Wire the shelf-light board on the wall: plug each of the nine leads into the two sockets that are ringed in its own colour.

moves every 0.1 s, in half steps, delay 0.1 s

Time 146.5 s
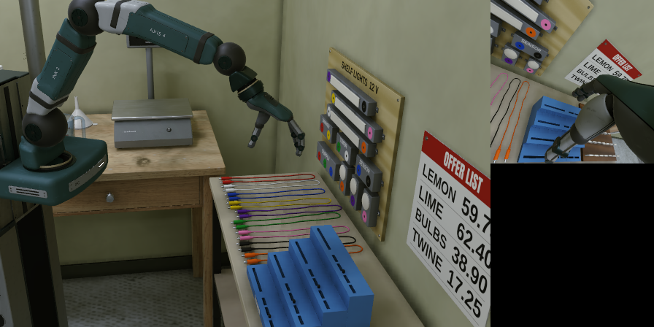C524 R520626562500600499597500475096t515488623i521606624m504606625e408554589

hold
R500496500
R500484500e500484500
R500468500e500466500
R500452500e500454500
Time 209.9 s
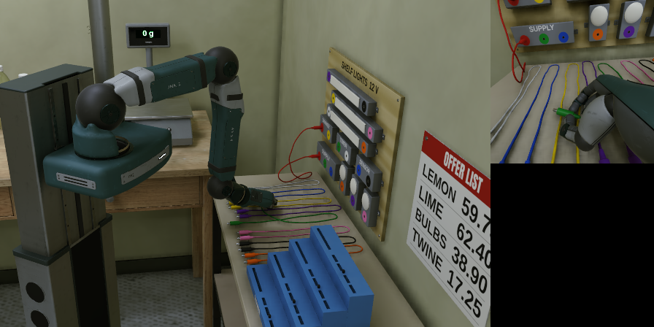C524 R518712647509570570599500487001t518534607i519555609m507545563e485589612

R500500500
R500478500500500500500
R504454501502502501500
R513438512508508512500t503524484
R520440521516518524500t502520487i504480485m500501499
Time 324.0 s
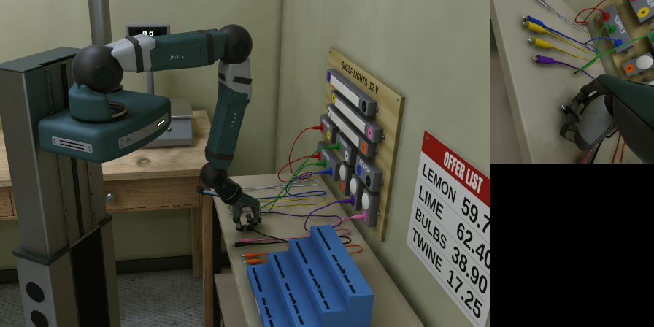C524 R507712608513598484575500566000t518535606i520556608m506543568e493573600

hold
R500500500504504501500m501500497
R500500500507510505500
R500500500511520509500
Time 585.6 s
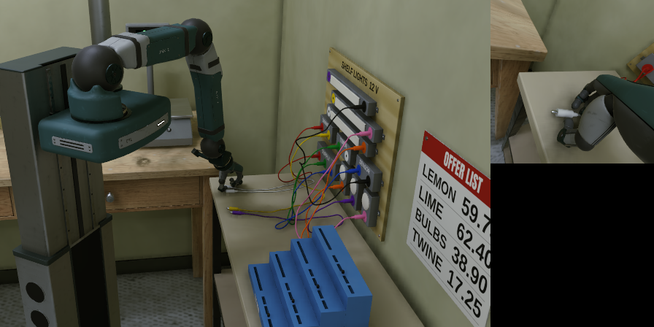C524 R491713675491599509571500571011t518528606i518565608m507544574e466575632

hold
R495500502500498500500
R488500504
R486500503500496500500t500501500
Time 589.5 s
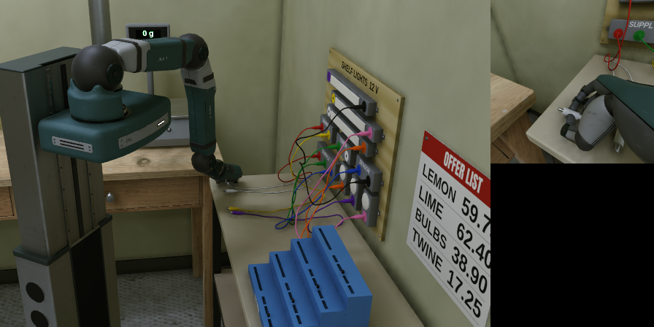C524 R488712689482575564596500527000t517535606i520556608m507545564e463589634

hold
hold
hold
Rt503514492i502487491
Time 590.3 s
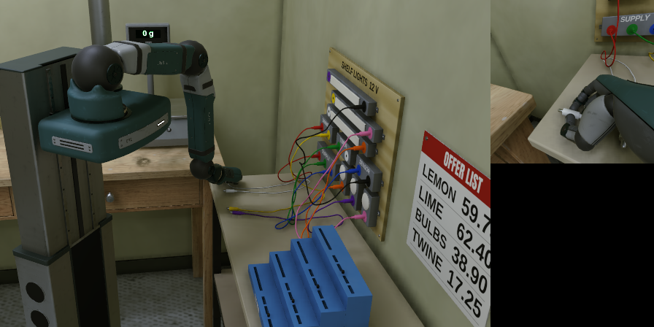C524 R488712689483571569597500524000t518535606i519556607m507545564e463590634

R499498497
R500476500t504524484
R504450500499502502500
R518426499503510510500
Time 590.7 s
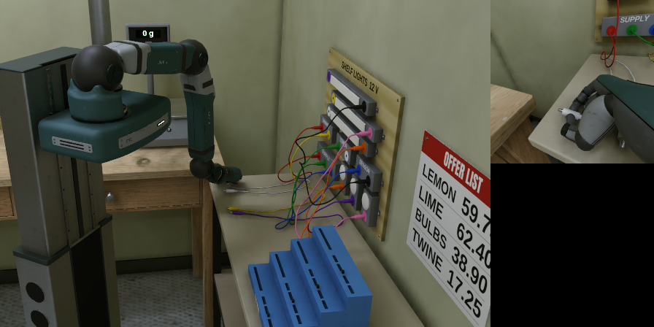C524 R488709689483571568597501524000t518536606i519556608m507545563e463585634

R533418492506522522500
R555416488510534534500
R569420485511542541500
R574422482513548544500
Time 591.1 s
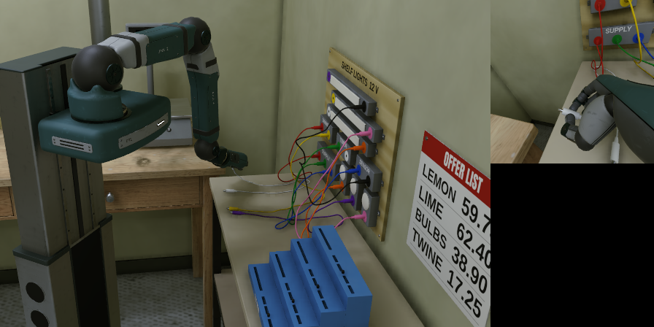C524 R496693688484564575598517506000t518536606i519556608m507545563e467568630

R577422481513550544500
R577420481513550542500
R578420482514552540500
R578420482514552540500
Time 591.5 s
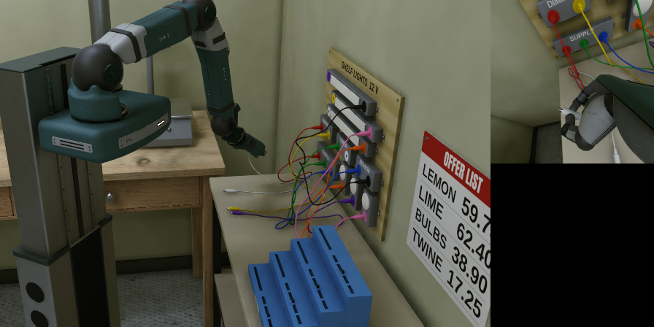C524 R512676685494553585585547476000t518536606i519556608m507545563e470552623

R578420484514554540500
R578422482515554538500
R578420482514554536500
R580418483514556536500
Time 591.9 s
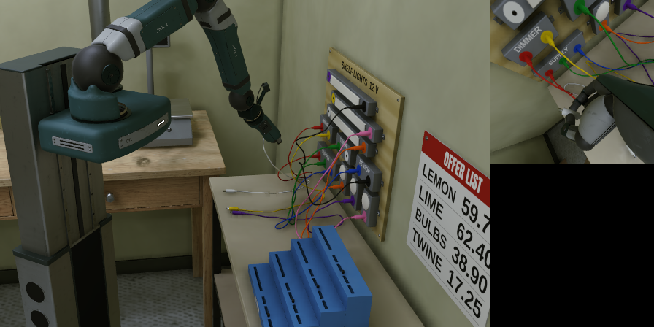C524 R529659682514545588554571455000t518536606i519556608m507545563e470541615

R580420483512556535500
R582434488510550528500
R583452492508540523500
R579478502506528513500
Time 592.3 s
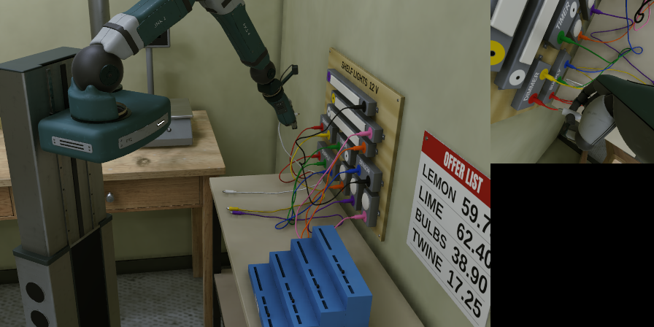C524 R546644679536543583518584448000t518536606i519556608m507545563e472537610

R571500505502516505500
R553510506
R537508504
R520504499
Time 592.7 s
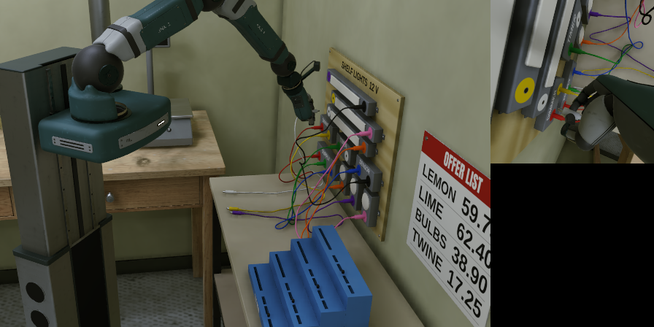C524 R559644680543544579509585448000t518536606i519556608m507545563e476544611

hold
hold
R498500499500502500500
hold
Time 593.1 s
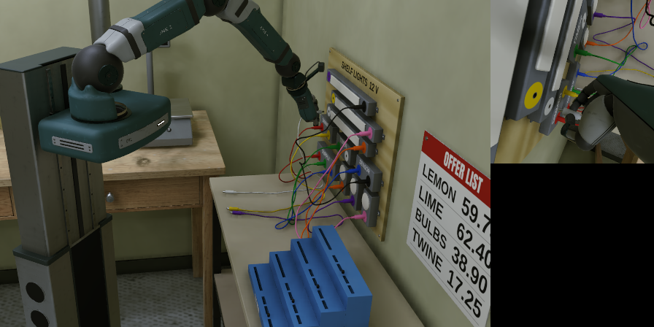C524 R561644680543544579509585448000t518536606i519556608m507545563e477545611

R498500499500500500500
R502500501
R509498504496500505500
R517498505492502510500
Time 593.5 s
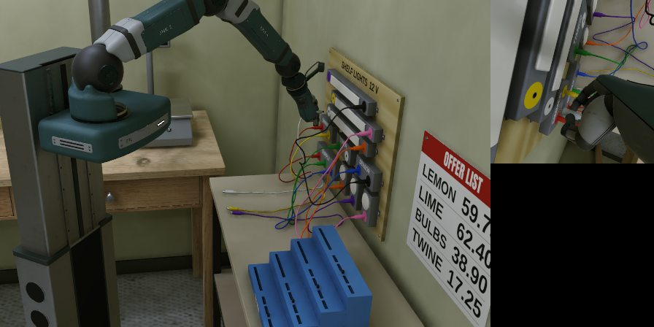C524 R562644680543545578508584447000t518536606i519556608m507545563e477546611

R517498505494502509500
R514500502
R513500501
R511498500
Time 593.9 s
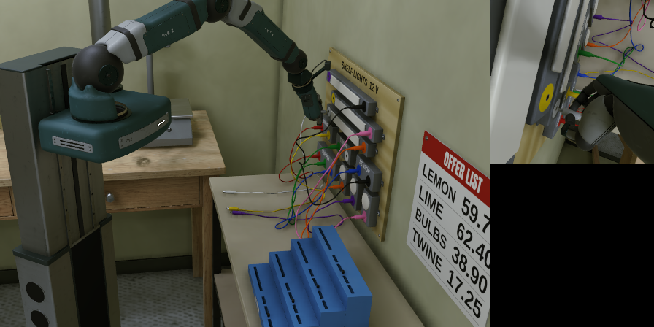C524 R565644681542549577504583445000t518536606i519556608m507545563e479550612

R510498502
R508498501500502500500
hold
R504500500
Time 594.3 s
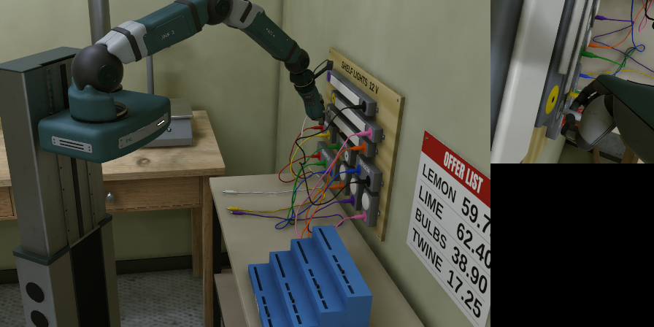C524 R566644681542549576504583445000t518536606i519556608m507545563e479551612

R504500500
hold
Rt504523484i505478482
hold
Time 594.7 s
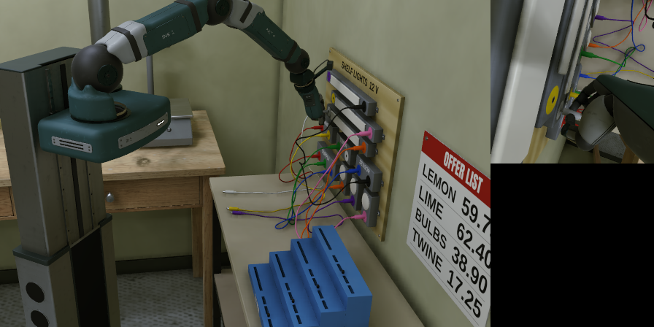C524 R566644681542549576504583445000t517536606i519556608m507545563e479551612

R505498498
R509498499
R511498500
R513498501
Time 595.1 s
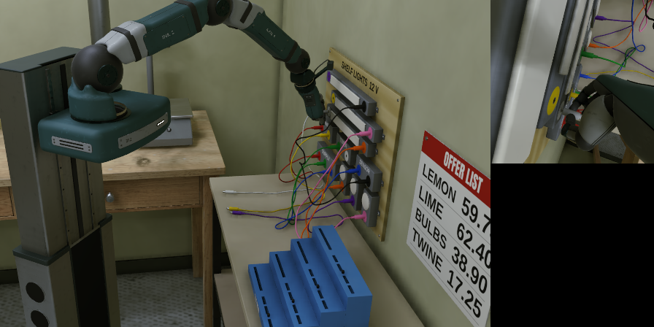C524 R567644681542549576504583445000t517536606i519556608m507545563e480551612

R514496502
R514496502
R514498502
R516498502
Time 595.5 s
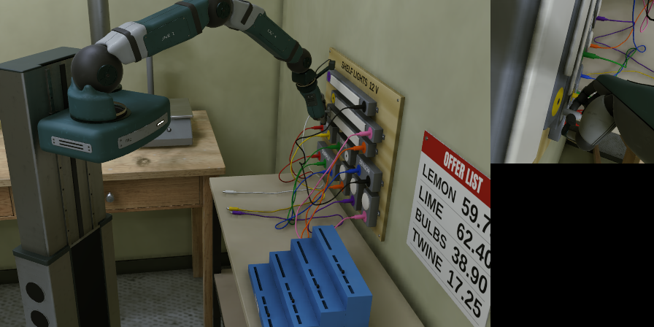C524 R568644681542549576504583444000t517536606i519556608m507545563e480553612

R518498503
R518498503
hold
hold
R504498501t503512493i503487493
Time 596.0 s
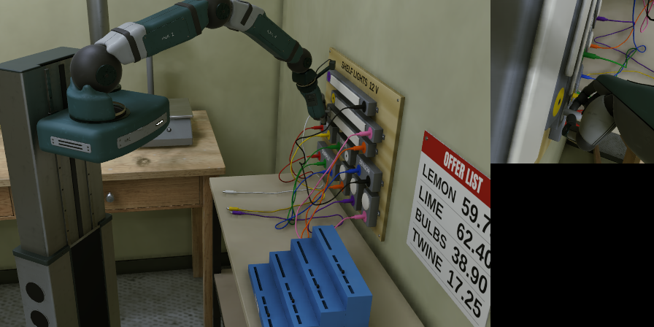C524 R568644681542549576504583444000t516536606i519556608m507545563e480553612

R491500501t501500500i500499500
R489500500500498500500t500498500i500502500
Rt499496500i499505500
Rt499492499i499511499m500499503
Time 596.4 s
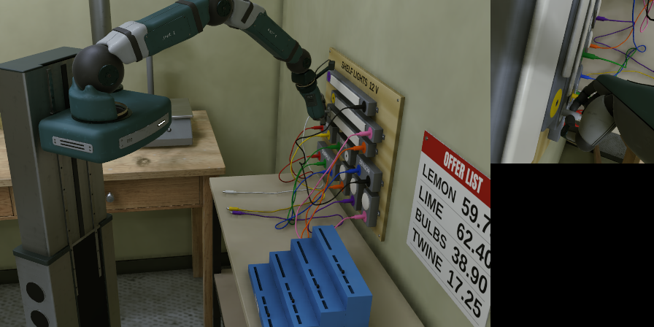C524 R567644681542549576504583445003t517533607i518558608m507545563e480551611

R497500501t500490500i499510499m500499506
Rt501496500i499506500m499500507
Ri500501500m499500506
R497496497t501500500i500501500m500500506
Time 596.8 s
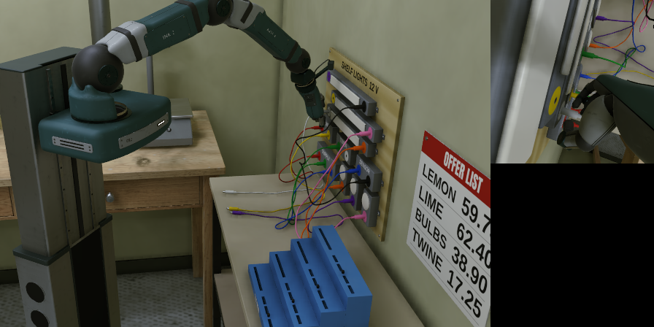C524 R567644681542549576504583444014t517526606i517567608m506544570e480551612

R491490485
R478480474
R452468470m500500501
R430462472498494499500
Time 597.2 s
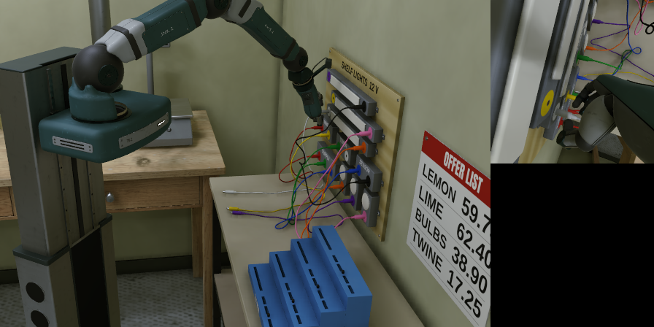C524 R562640677542549577504583445015t517525606i517568608m507544574e477543609

R415474476493478495500
R413496480487460488500
R428520486481448482500
R445534491480444479500
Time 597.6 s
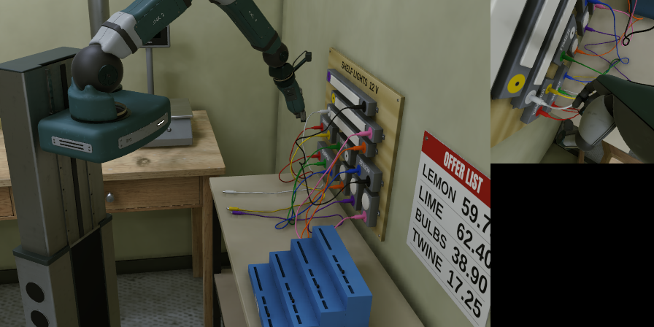C524 R545639673527552581525577442015t517525606i517568608m506544574e470531606

R454544497479442478500
R456544497479442478500
R457544495479442477500
R455542495479442477500
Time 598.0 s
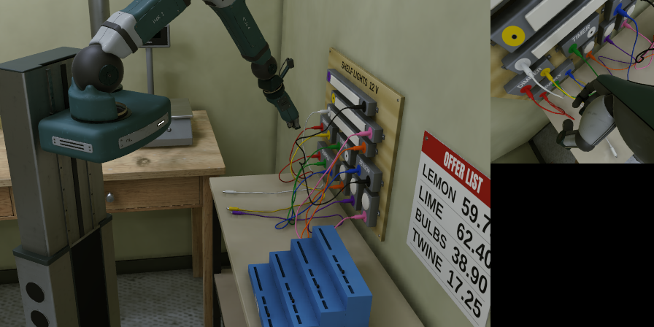C524 R535648672503562578559562449015t517525606i517568608m506544574e470532608

R457542495477442476500
R456542497477442476500
R458542498477442476500
R456542497477444476500
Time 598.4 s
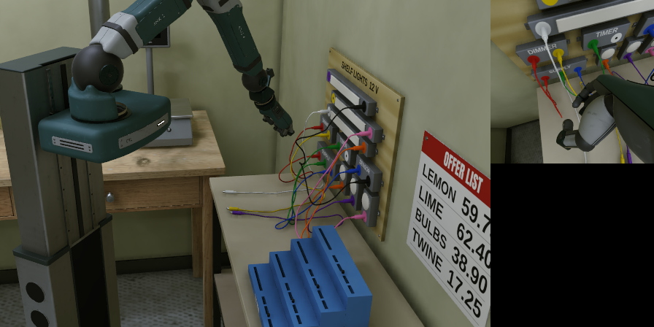C524 R525657670484575565586543471015t517525606i517568608m506544574e470534610

R458540498480444475500
R456540497480444475500
R456540497478444474500
R456540497477444476500
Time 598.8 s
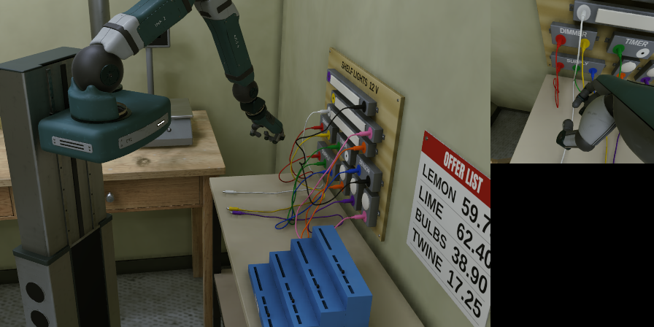C524 R516666669477587544597524504015t517525606i517568608m506544574e470537613

R457540500478444474500
R457540500478444474500
R458538498479444472500
R455538499479444472500
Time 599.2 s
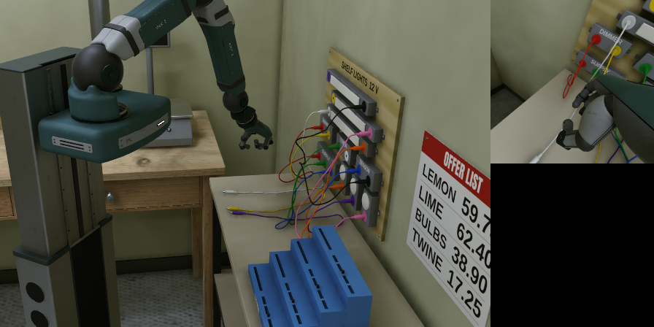C524 R508675667481596521591509540015t517525606i517568608m506544574e469542617

R457538500479444472500
R457540500479444472500
R457538500481444473500
R455540499481446473500
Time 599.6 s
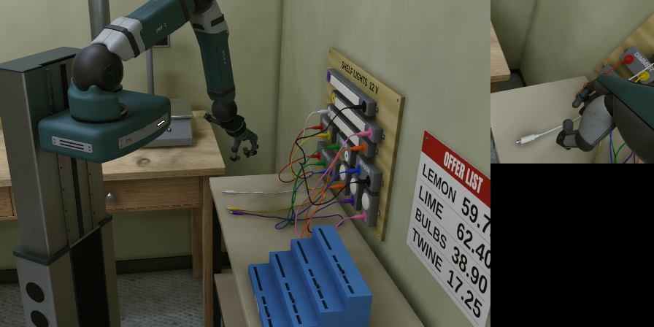C524 R500683666496600502569501572015t517525606i517568608m506544574e467546622

R457550500483448474500
R461564500484452474500
R476574501490468483500
R489574500495484491500
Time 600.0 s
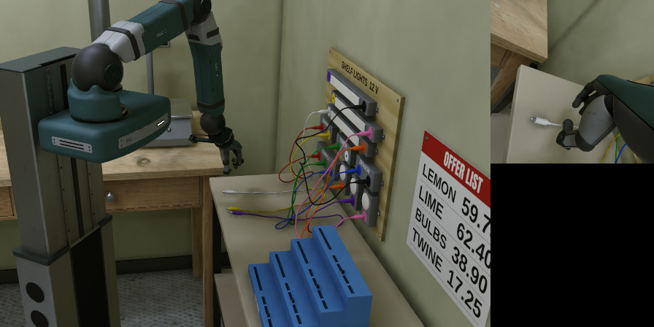C524 R493696666514599493543500590015t517525606i517568608m506544574e466557628

R494560500
R496540499
R498520499
hold
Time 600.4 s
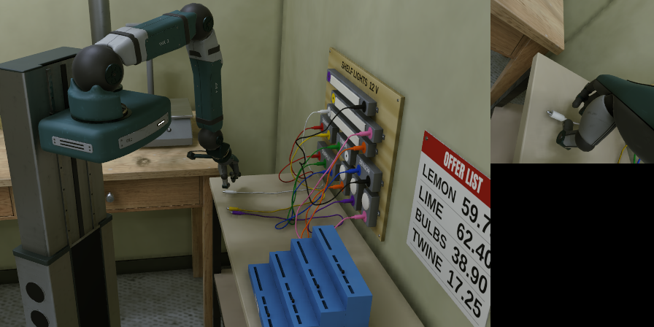C524 R493705666516598492541500591015t517525606i517568608m506544574e467565630

hold
hold
R500520500
R499540502
R499540502
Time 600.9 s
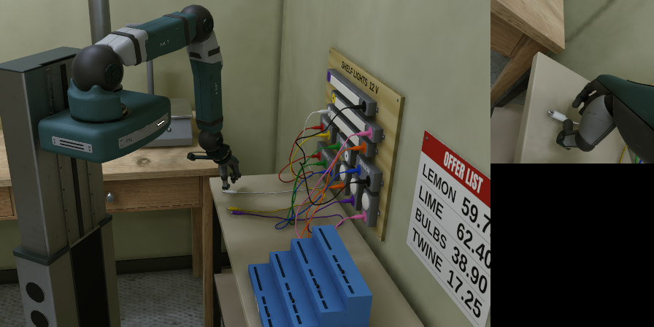C524 R493708665515599492541501591015t517525606i517568608m506544574e467569630

R500526500
hold
hold
R500500500
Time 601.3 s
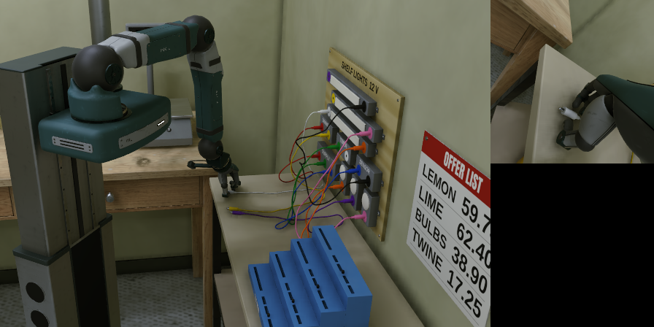C524 R493712666516599493541500591015t517525606i517568608m506544574e468573631

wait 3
Rt500505500i500495500
hold
hold
Ri500495500
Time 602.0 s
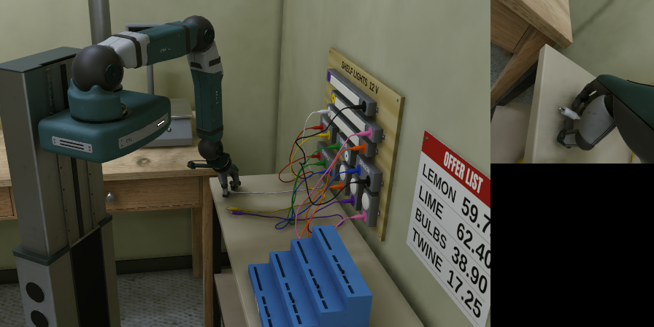C524 R493712666516599493541500591010t517529606i518564608m506544574e468573631

Rt500501500i500495500
Rt500497500i501495500
Ri501495500
Ri501495500
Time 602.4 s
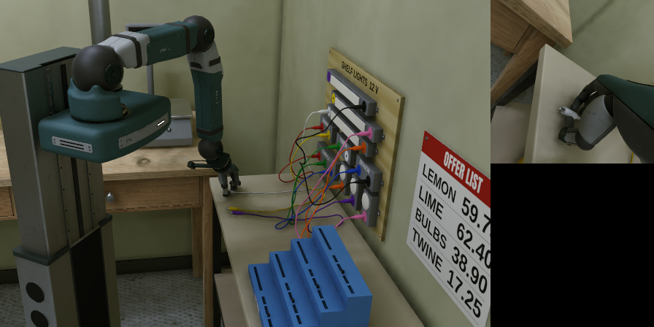C524 R493712666516599493541500591007t517529606i518559608m506544574e468573631

Ri500495500
Rt500499500i500495500
Rt500501500i500499500
Rt500504499i500498498m500500499
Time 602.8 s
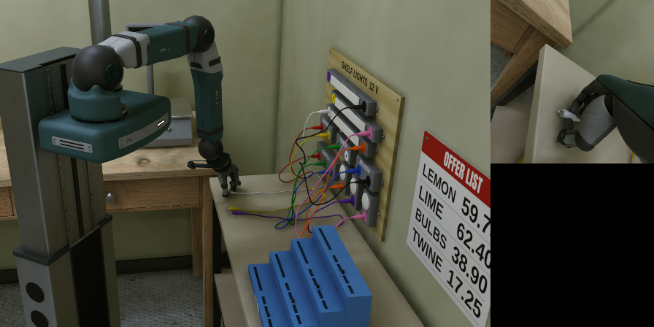C524 R493712666516599493541500591006t517527606i519554608m506543574e468573631

Rt501508498i501495497m500500497
Rt501509496i502492495
Rt501507497m500500497
Rt500507497i502490495m500500497
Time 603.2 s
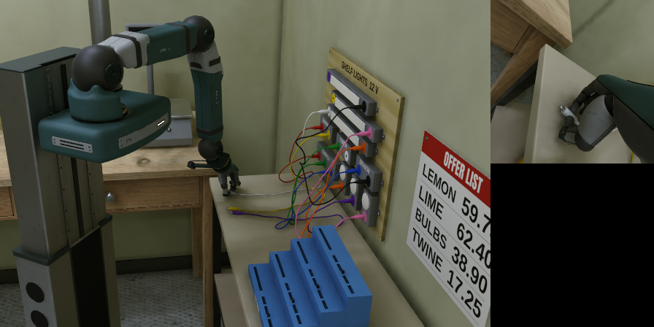C524 R493712666516599493541500591001t518533606i520554608m507544571e468573631

Rm500500497
Ri500489494m500500497
Ri498491494m500500497
hold
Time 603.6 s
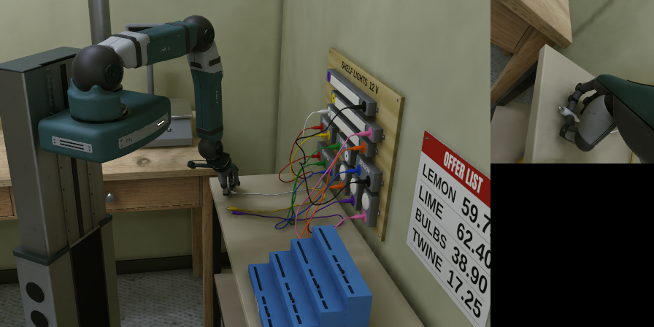C524 R493712666516599493541500591000t518534607i520554609m507544568e468573631

Rm500500497
hold
hold
Rm500501498
R500500500
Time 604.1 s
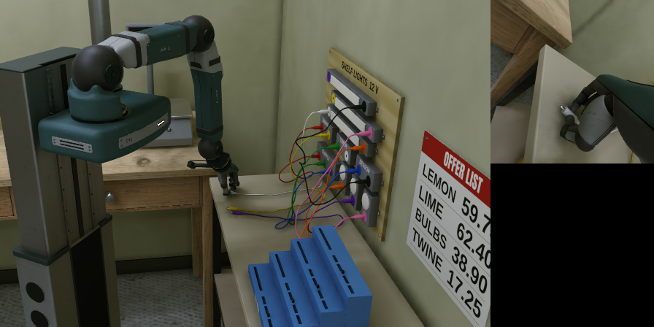C524 R492712666515599493541500591001t518534607i519554609m507544564e468573631

R500488500503506503500
R502476501508514507500
R501480503514526512500
R498492506520536519500
